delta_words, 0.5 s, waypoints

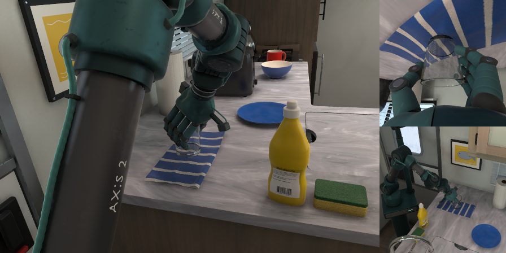R -35 351 730, -32 88 35, -74 0 -67, 68, tips 0 -46 144, 35 29 146, 12 39 147, -12 41 147, -35 33 147. Camera 1331, -3 41 91, 100 8 0

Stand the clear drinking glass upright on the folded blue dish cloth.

R down 4 open 4t500497500i500502500m500502500r500502500l500503500
